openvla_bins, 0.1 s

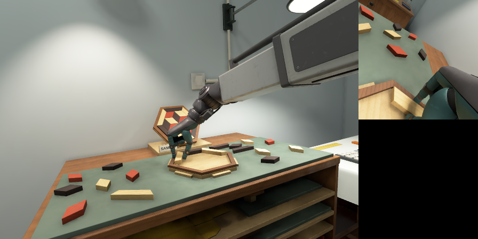R -4 124 642, 0 99 13, -99 -1 12, 5, tips 16 26 123, 16 61 122, 7 33 70, -8 29 65, -17 31 56. Base. Camera 1077, -6 -99 -13

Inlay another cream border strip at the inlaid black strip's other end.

128 123 127 128 128 128 26 127 124 129 127 131 129 128 128 128 128 128 130 127 128 129 128 128 128
